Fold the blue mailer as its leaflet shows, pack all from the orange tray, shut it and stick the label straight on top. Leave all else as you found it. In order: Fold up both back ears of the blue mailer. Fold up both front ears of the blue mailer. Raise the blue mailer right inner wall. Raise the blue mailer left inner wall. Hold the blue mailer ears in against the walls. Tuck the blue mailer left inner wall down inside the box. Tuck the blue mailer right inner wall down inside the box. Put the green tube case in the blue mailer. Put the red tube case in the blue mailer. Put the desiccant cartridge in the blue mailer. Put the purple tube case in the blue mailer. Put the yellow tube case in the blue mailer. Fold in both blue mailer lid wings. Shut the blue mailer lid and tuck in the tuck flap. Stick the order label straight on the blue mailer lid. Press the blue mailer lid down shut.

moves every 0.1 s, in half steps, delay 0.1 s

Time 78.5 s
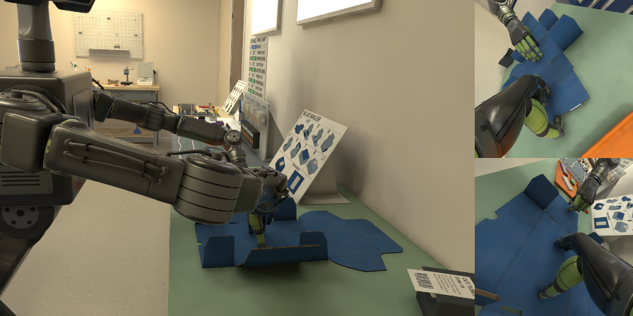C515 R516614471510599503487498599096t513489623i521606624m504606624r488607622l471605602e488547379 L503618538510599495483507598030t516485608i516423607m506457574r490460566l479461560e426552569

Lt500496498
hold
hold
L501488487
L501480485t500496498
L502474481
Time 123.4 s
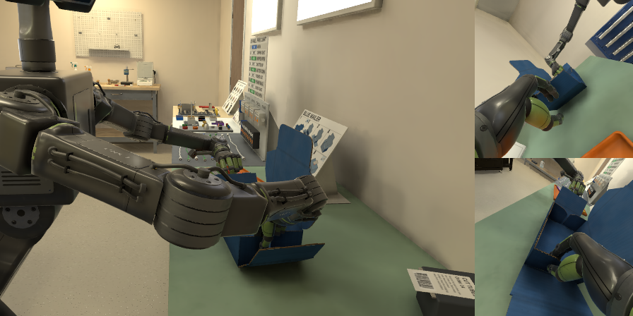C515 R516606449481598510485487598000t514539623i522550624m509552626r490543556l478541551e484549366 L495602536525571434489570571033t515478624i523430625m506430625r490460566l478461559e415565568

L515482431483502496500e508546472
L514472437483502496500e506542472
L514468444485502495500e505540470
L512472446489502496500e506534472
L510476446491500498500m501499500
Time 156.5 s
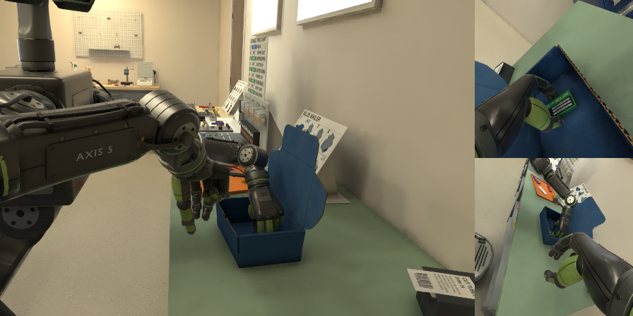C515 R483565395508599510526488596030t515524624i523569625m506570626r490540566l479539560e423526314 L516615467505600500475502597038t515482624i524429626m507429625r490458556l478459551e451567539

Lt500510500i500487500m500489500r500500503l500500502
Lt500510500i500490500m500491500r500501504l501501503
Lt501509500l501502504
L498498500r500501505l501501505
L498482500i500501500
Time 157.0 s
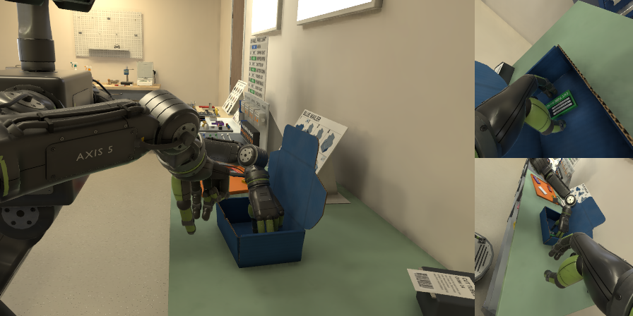C515 R483565395508599510526488596030t515524624i523569625m506570626r490540566l479539560e423526314 L516615467505600500475502597060t515493624i524418626m507418625r490460561l479461556e451567539

L496460501r500500504l500500503
L496428501t500495500
L494404501t500494500r500500502l500500502
L487398525500496500500
L478408558500492500500
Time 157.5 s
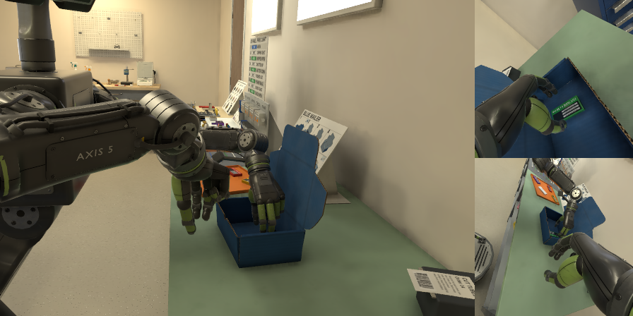C515 R483565395508599510526488596030t515524624i523569625m506570626r490540566l479539560e422526314 L516598467506600500475502597056t515490624i524418626m507418625r491460566l479461559e453560543

L469442597500486500500
L459476626500482502500e428482588
L454496640500480502500e410482592
L454498642500478500500e404484582
L456500639500478500500e401484570
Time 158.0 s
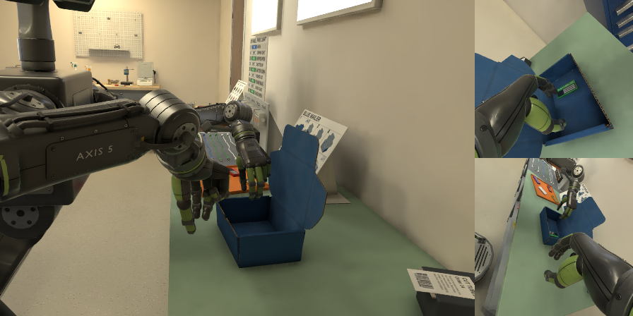C515 R483565395508599510526488596030t515524624i523569625m506570626r490540566l479539560e423525314 L506588497506600501460502592055t515489624i524418626m507418625r491460566l479461560e433554564

L458500641500478502500
L465502641500474502500
L471504642500468500500
L479510642502460500500
L488514644502450500500
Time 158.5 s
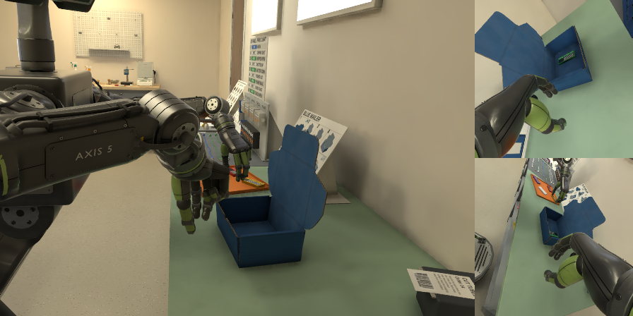C515 R483565395508599510526488596030t515524624i523569625m506570626r490540566l479539560e423526314 L496590539505600502434502575055t515489624i524418626m507418625r491460566l479461560e407548577

L498518642500442500500
L504520643500438500500
L506522642500436500500
L508524642500434500500e486488503
L508524644500434500500
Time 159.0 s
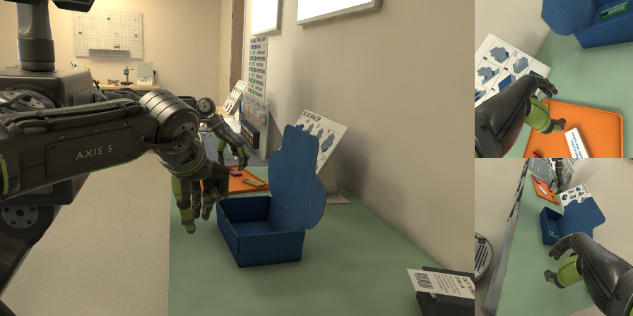C515 R483565395508599510526489596030t515524624i523569625m506570626r490540566l479539560e423526314 L497596577503600504404501528055t515489624i524419626m507418625r491460566l479461560e398543579

L508524644500434500500
L508526642500434500500
L509524639502434500500
L508520617502444500500
L507514587502458500500
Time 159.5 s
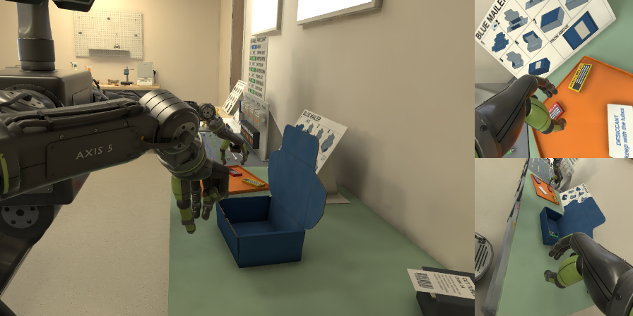C515 R483565396508599510526489596030t515524624i523569625m506570626r490540566l479539560e423525314 L498603614499600504405501470055t515489624i524419626m507418625r491460566l479461560e405547577

L504508546502476500500
L501502514
hold
L501496496502500500500
hold
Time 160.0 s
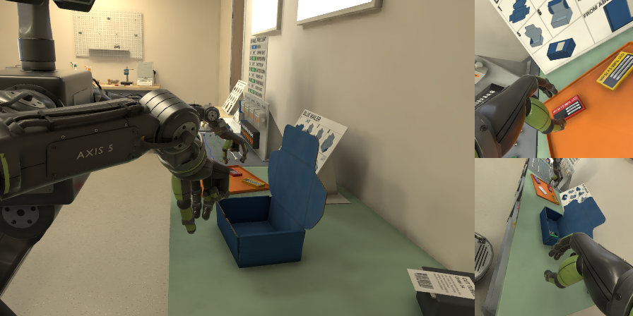C515 R483565395508599510526489596030t515524624i523569625m506570626r490540566l479539560e423525314 L499605621499600505408501460055t515489624i524419626m507418625r491460566l479461560e409548576

hold
L497518497
L495536495t500499500m500501500
L495544495500498500500
L495538497
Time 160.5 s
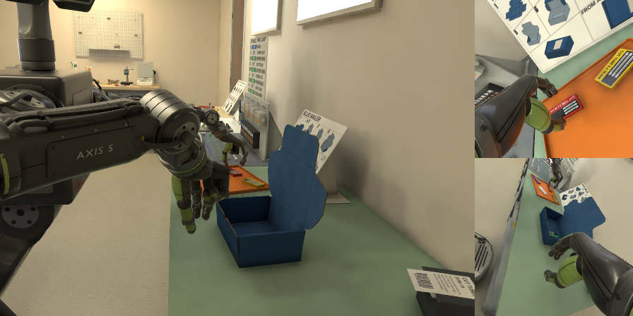C515 R483565395508599510526489596030t515524624i523569625m506570626r490540566l479539560e423525314 L498610620499600505408501460055t515488624i524419626m507418625r491460566l479461560e409550575

L495530497
L497520497
hold
L498506498
hold
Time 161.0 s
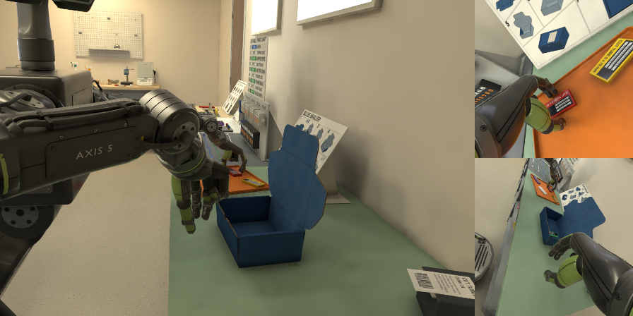C515 R483565395508599510526488596030t515524624i523569625m506570626r490540566l479539560e423525314 L498615620499600505409501459054t515487624i524419626m507419625r491460566l479461560e410552575

hold
L498502498t500495501i500505500m500505500
L498498498
L498496500i500506500m500505500
Lt500495500i500506500m500505500
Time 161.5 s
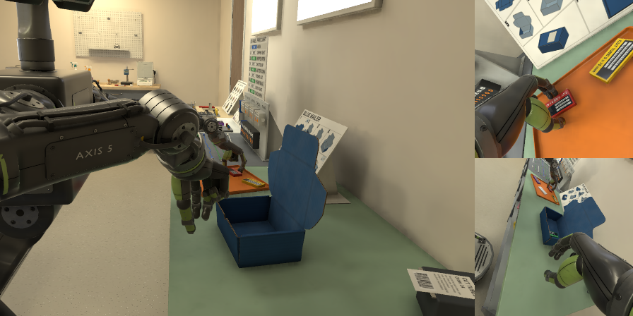C515 R483565395508599510526489596030t515524624i523569625m506570626r490540566l479539560e423525314 L498615620498600505409501459046t515484625i524424626m507424625r491460566l479461560e409552575

Lt500495500i500506500m500505500
Lt500495500i500506500m500505500
Lt500495500i500507500m500505500
Lt500498499i500502499m500501499
Lt501491498i499504499m500503499r500500499l500500499
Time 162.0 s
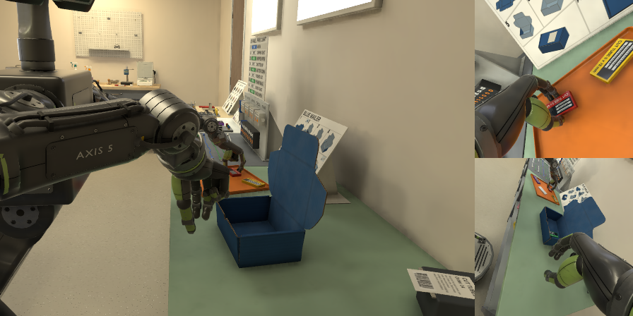C515 R483565395508599510526489596030t515524624i523569625m506570626r490540566l479539560e423525314 L498615620499600505409501459037t515482625i524430626m507429626r491460566l479461560e409552575

Lt502484497i499507498m499505498r500500497l501500497
Lt502480496i499509498m499508498
Li499510498r500500497l501500497
Lm500509498r499500497l500500497
hold
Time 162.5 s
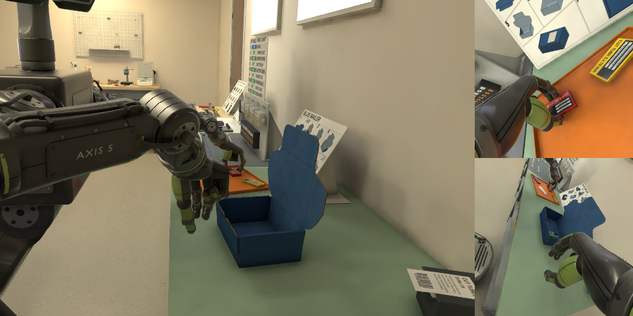C515 R483565395508599510526489596030t515524624i523569625m506570626r490540566l479539560e423525314 L498615620499600505409501459035t515480624i524430626m506430625r490460562l479461556e409552575

Lm500508497r500500497l500500498
L496498499r500499497l500499498
hold
Lt501481496r500499498l500499498
hold
hold
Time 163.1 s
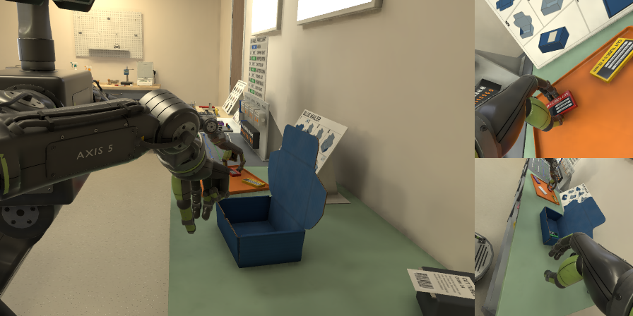C515 R483565395508599510526489596030t515524624i523569625m506570626r490540566l479539560e423525314 L498615620499600505409501459035t515480624i524430626m507430625r490459557l478459552e409552575

L498474498r500499499l500499499e493484506
L499448496e492474510
L496420482500508500500e478466513
L495406460500518500500r499499499
L494422419500538500500
